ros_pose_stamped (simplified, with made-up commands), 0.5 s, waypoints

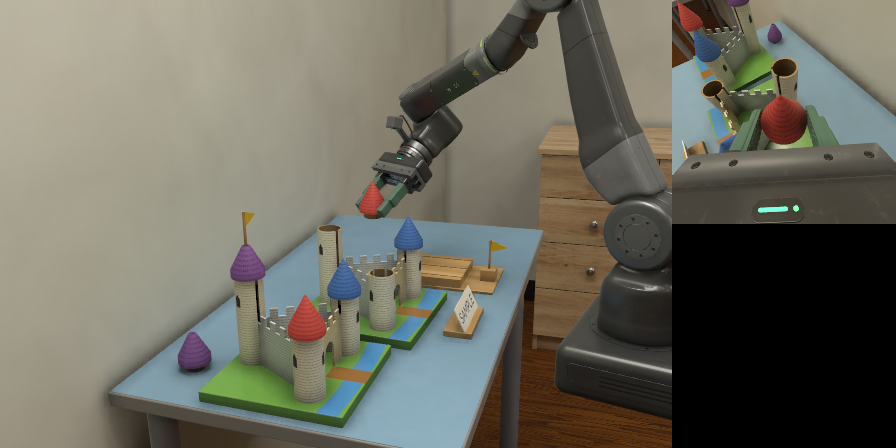R 551 61 185, 25 77 -59, 95 -31 0, 52. Base. Camera -134 1216 566, 53 -79 -30, -84 -55 -3
pose: {position: {x: 0.5509, y: 0.0613, z: 0.1846}, orientation: {x: -0.722, y: -0.522, z: -0.369, w: 0.266}}
gripper: {position: 0.0522}
base: {forward: 0.0000, left: 0.0000, turn_left: 0.000}

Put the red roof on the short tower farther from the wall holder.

pose: {position: {x: 0.4731, y: 0.1737, z: 0.1992}, orientation: {x: -0.721, y: -0.522, z: -0.369, w: 0.267}}
gripper: {position: 0.0512}
base: {forward: 0.0000, left: -0.0002, turn_left: 0.000}
